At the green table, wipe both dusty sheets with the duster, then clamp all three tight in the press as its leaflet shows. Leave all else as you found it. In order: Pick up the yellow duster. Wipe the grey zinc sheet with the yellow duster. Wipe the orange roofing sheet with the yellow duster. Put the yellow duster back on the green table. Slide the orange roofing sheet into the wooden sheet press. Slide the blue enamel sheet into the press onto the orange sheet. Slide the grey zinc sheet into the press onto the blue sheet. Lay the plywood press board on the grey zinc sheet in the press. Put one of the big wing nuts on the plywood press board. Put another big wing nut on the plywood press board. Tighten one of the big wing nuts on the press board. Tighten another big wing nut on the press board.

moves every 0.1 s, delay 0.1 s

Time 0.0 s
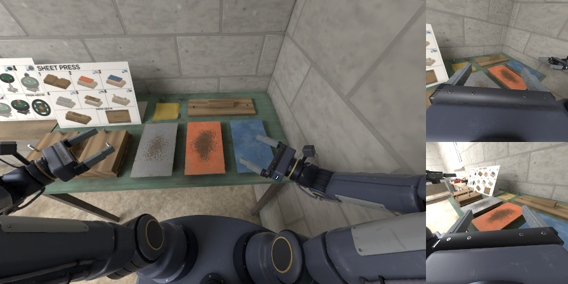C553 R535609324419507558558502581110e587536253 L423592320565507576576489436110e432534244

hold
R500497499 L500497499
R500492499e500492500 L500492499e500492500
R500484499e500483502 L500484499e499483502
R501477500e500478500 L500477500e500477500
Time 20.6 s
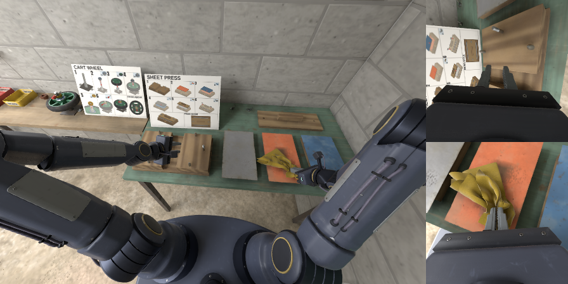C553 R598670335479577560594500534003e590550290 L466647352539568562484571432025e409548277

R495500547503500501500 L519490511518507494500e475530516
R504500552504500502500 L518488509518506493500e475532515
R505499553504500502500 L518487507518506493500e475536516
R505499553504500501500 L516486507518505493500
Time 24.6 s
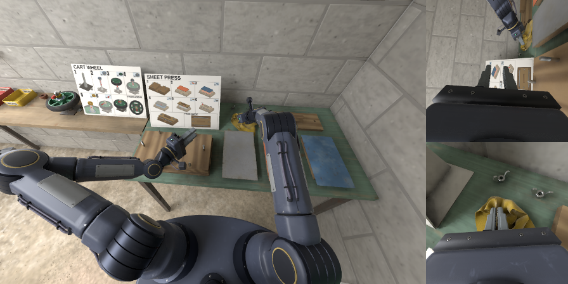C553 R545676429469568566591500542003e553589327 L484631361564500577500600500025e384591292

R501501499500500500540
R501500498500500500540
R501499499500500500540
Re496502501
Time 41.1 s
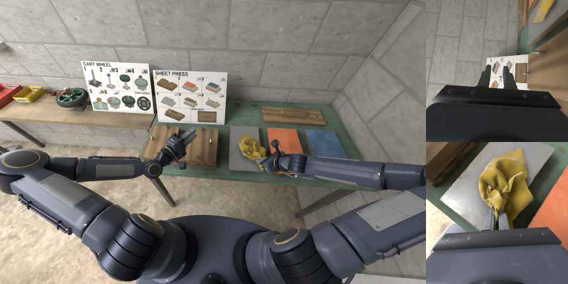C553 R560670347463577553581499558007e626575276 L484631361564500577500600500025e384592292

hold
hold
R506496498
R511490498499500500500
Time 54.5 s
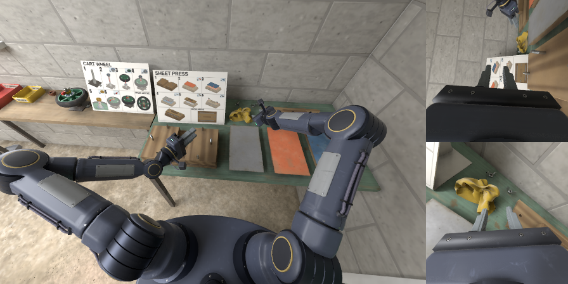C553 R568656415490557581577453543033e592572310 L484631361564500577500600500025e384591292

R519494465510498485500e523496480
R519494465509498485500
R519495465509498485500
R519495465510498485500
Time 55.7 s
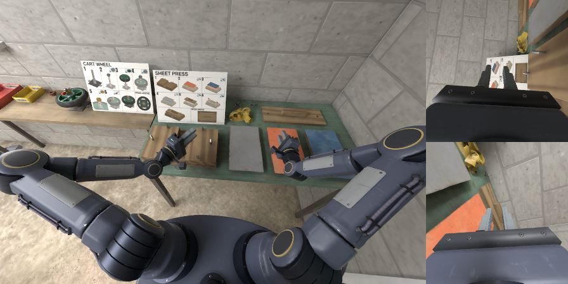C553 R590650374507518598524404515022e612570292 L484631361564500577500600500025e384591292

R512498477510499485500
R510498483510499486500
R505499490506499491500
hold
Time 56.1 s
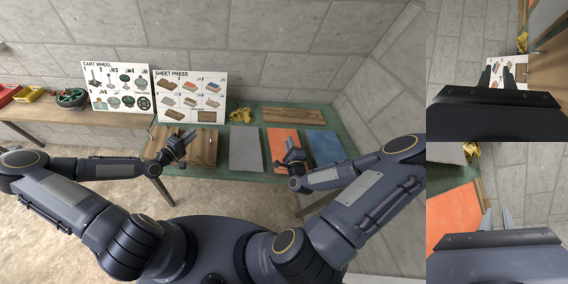C553 R595650365508502600504400502022e616576292 L484631361564500577500600500025e384591292

hold
hold
hold
B499500500
B492499500
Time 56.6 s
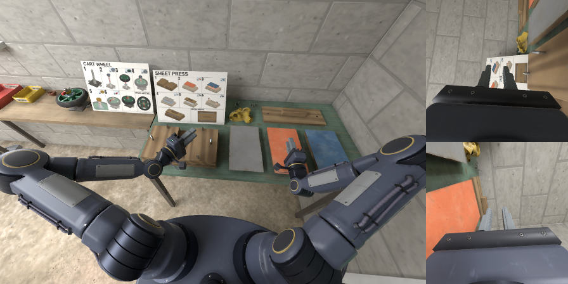C553 R596650364508500600500400500022e617577293 L484631361564500577500600500025e384591292

B479497500
R500498497501500500500 B463495499
B450493499
B443492499
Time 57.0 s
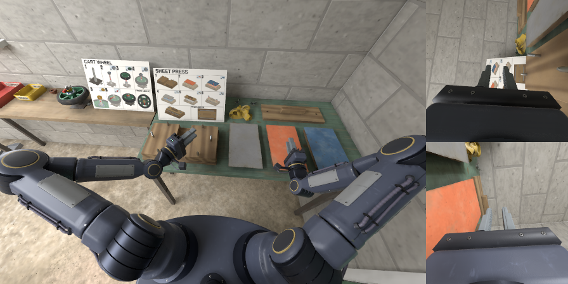C553 R596650363508500600500400500022e617577291 L484632360564500577500600500025e384591290

B441491499
B443492499
B451493499
B464495499
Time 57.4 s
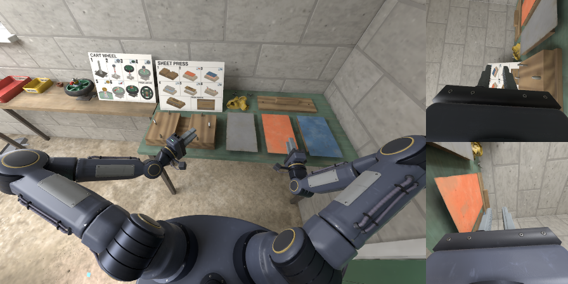C553 R596650364508499600500400499022e617577293 L484631361564500577500600500025e384591292

B479497500
hold
hold
hold
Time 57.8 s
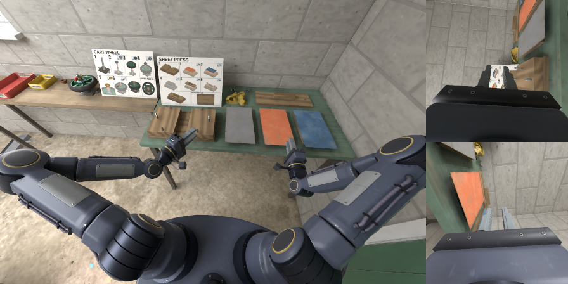C553 R596650364508499600500400499022e617577294 L484631361563500577500600500025e384592293

hold
hold
R499512496 L500512499
R499527495 L501526500
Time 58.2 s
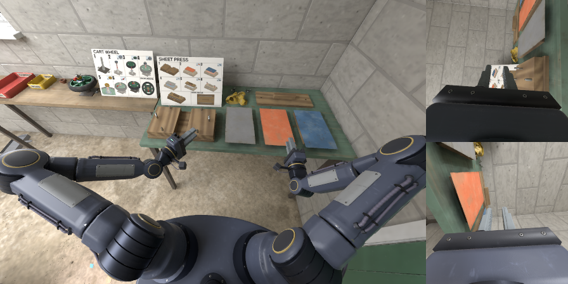C553 R596650364508499600500400499022e617577293 L484631361564500577500600500025e384591292

R500540496 L501534500
R500543499 L501531500
R500540505 L500520499
R500531509
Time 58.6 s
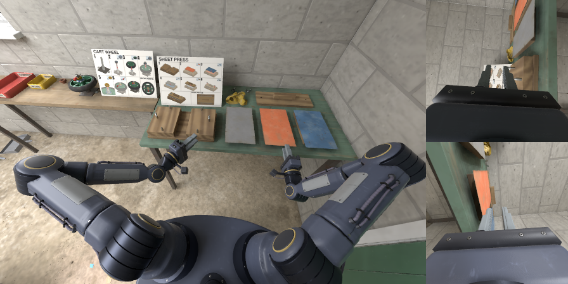C553 R596664363508499600500400499022e620592298 L484643361564500577500600500025e383604295

R500518507499500500500
hold
hold
hold
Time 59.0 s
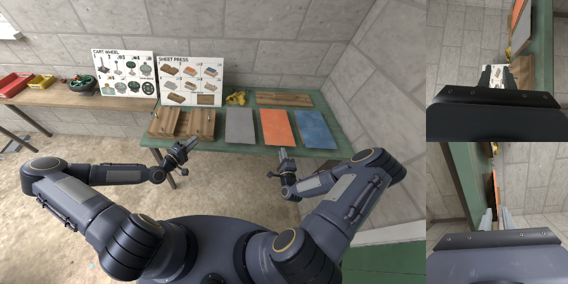C553 R596673366507500600500400500022e620600301 L484645361563500577500600500025e382606295

R502499511
R503500522500500499500
R502500529
R501499529
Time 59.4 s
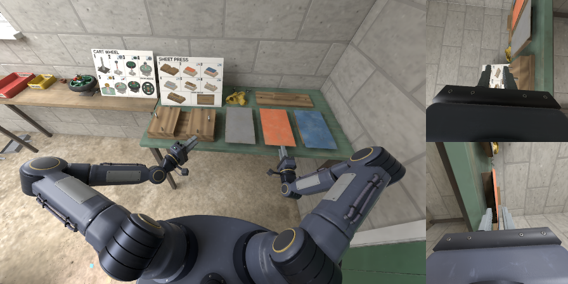C553 R596673370508500600500400500022e619600302 L484645361564500577500600500025e383606296

R502499523
R501499516500500500478
R500499509
R500499503
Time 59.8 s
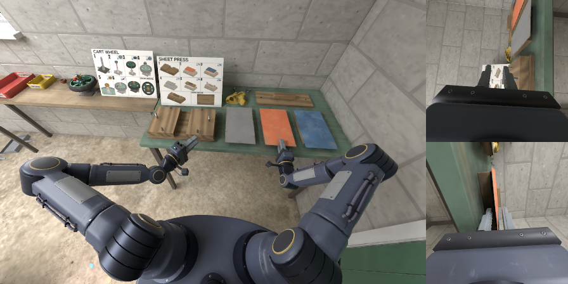C553 R597673380507500600499400500022e617600304 L484645361564500577500600500025e383606295

hold
hold
hold
hold
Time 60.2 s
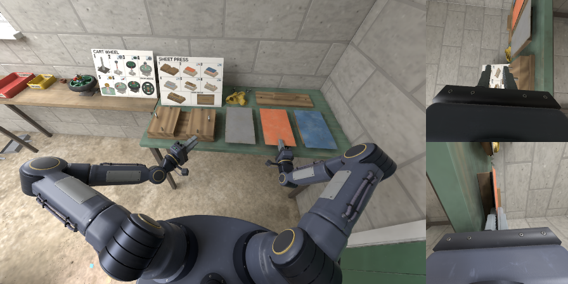C553 R597673381507500600500400500003e616600305 L484645361564500577500600500025e383606295

hold
hold
R500484499e497485499
R498468499501499500500
R489458499501492500500
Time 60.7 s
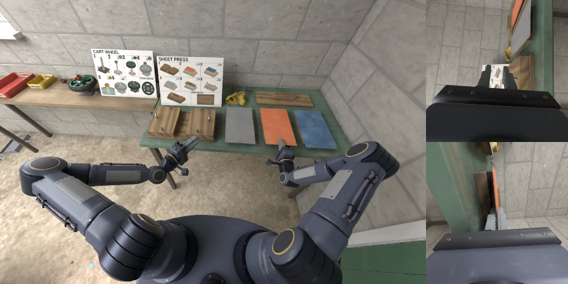C553 R597669381507501600499400501003e616598304 L484645361564500577500600500025e382606295

R479461498501485500500
R469466497501482500500
R459471495502481500500
R451478494502480500500
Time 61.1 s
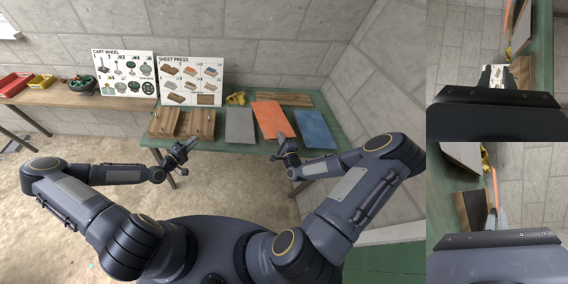C553 R587654380487501599499400501003e615582299 L484645361564500577500600500025e382606295

R447483493501480500500
R447487492501481500500
R446489491501481501500e488495509
R447492491501481501500
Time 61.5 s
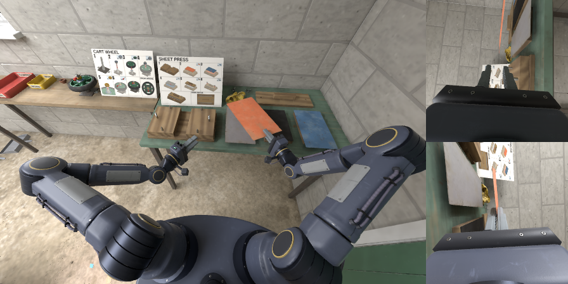C553 R565648377459501591499400501003e611576299 L484645361564500577500600500025e383606295

R447493491501481500500
R446495490501481500500
R449496490501482501500
R452496490501482501500
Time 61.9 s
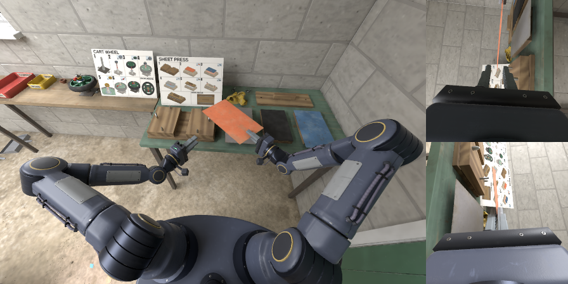C553 R543646374435501576499400501003e606575303 L484645361563500577500600500025e383606295

R460497491501484501500
R476498494501491501500
R492499497
hold
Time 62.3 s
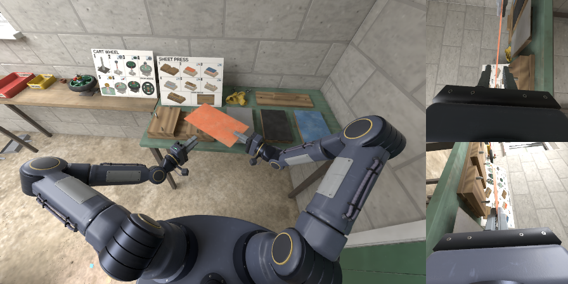C553 R529646371423501563499400500003e602576307 L484645361563500577500600500025e383606295

hold
L510500511
L519501523500500499500
L526501530
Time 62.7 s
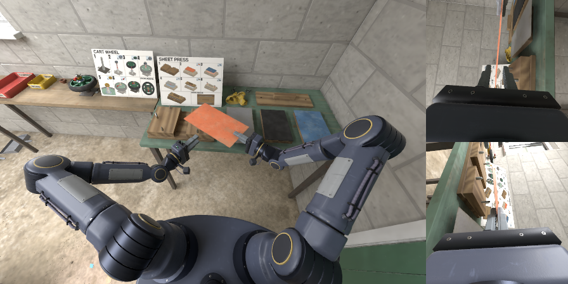C553 R529646371423501564499400500003e602576308 L487645364564500577500600500025e384607297

L526500530
L522499525
L516499518500499500474
L508499510
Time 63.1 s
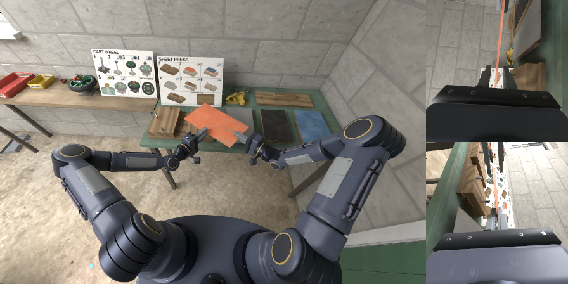C553 R529646371423501564499400500003e602576307 L496646376564499577501600500025e392610310

L503499503
hold
hold
L501499499
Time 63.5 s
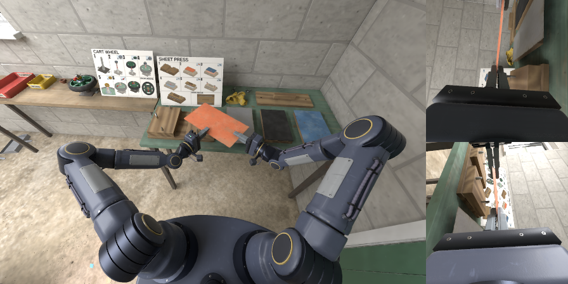C553 R529646371423500564500400500003e602576307 L498646378563499578501600500003e394610312

hold
hold
hold
R500499499500500500519
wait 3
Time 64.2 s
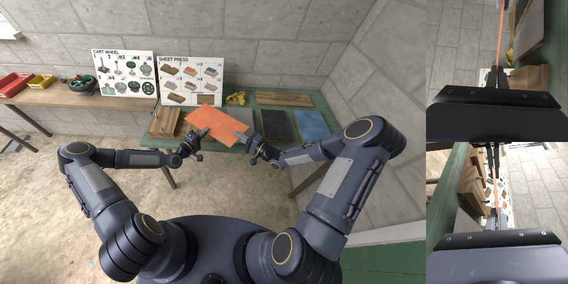C553 R530646371423501563499400500003e602576307 L498646378563500578501600500003e395610312

hold
R503499497 L498498501
R513499488 L488498509
R525500480500501500500 L476499518500499500500
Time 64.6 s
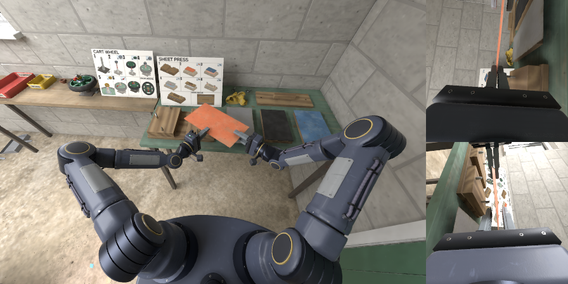C553 R530646371423500564500400500022e602576307 L498646378563500578501600500003e395610312

R538503480500507499500 L465499524500494500500
R548506485500513499500 L459500527500489500500
R554509489500515499500 L461501524499485501500
R556510492500514499500e515502485 L465501519498483501500
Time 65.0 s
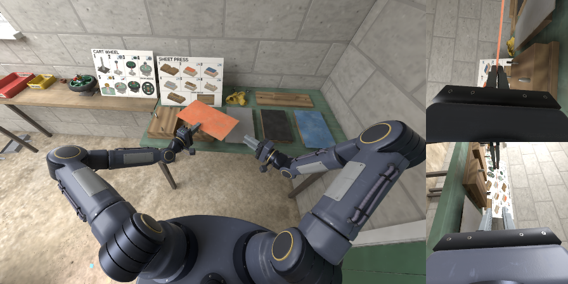C553 R545647364429501571499400500022e609574300 L485646388557501582500600499003e390609307

R557511494500514499500 L470501515498482501500
R558511494500513499500 L470501514499482501500
R557511495500513500500 L472501513499482501500
R558511495500513500500 L471502512498482501500
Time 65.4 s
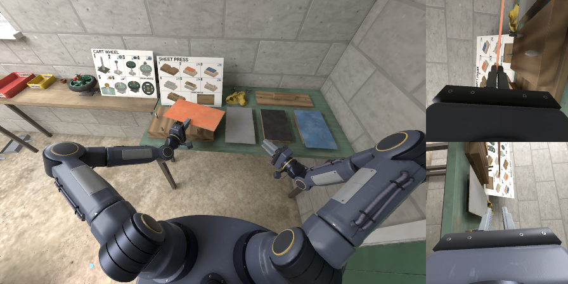C553 R568651361445502583497400501022e615575294 L471647395535504594499600496003e392604308

R557511495500513500500 L472502511498482501500
R557511496501512499500 L475501510499484500500
R557512497501512500500 L485500506500490500500
R557512497501512500500 L495499502
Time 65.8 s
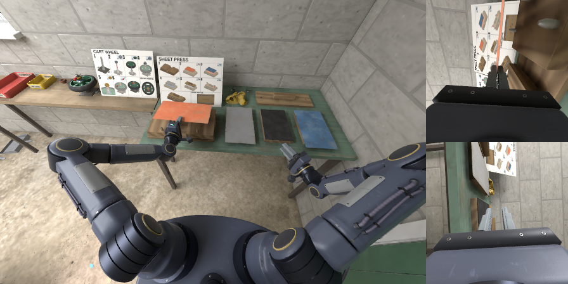C553 R592656360461502592497400501022e621579288 L459648400510508599500600492003e394603311

R556512496500512500500 L499498499
R556512497500512500500
R558513498501513500500
R557513499501513500500
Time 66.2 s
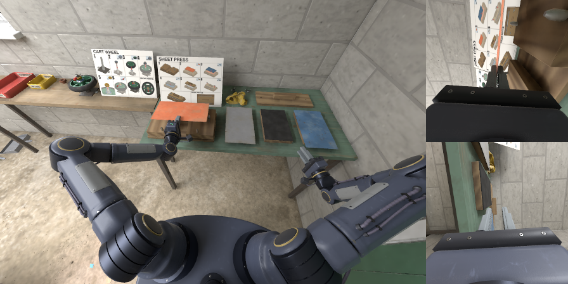C553 R616662359477502597497400501022e626584284 L458648401507508599500600492003e395603312

R556514500501513501500
R555515501501514501500
R548516505501514501500
R538515508501513501500
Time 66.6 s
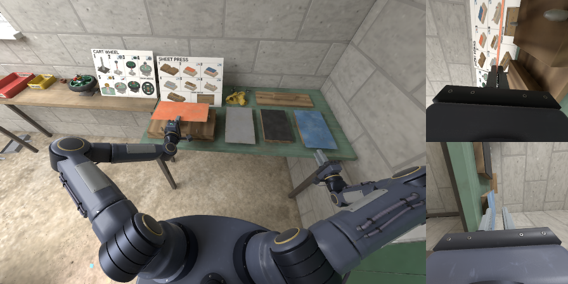C553 R640668359495500600498400500022e630593281 L458648401507508599500600492003e394603312

R522510506500509501500
hold
R500499499
hold
